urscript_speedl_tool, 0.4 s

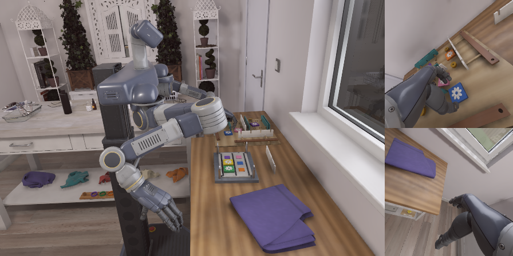R -124 554 604, 0 100 0, 96 0 -27, 96, tips 15 -12 123, 21 106 124, 4 106 125, -13 107 122, -28 104 102. L 202 695 1597, 0 100 -1, -100 0 -6, 58, tips 15 -10 124, 24 -83 126, 6 -83 125, -10 -40 66, -22 -39 59. Base. Camera 755, -2 40 92, 100 5 0

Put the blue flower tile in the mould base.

speedl(in_tool([0.000, 0.000, 0.000, 0.00, 0.00, 0.00]), a=5) # right
rq_move(0) # right
set_thumb([0.000, 0.000, 0.000]) # right
set_index([0.000, 0.000, 0.000]) # right
set_middle([0.000, 0.000, 0.000]) # right
set_ring([0.000, 0.000, 0.000]) # right
set_little([0.000, 0.000, 0.000]) # right
speedl(in_tool([-0.002, -0.001, 0.011, 0.00, 0.00, 0.00]), a=5) # left
rq_move(100) # left
set_thumb([0.000, 0.000, 0.000]) # left
set_index([0.000, 0.000, 0.000]) # left
set_middle([0.000, 0.000, 0.000]) # left
set_ring([0.000, 0.000, 0.000]) # left
set_little([0.000, 0.000, 0.000]) # left
set_base([0.000, 0.000, 0.000])
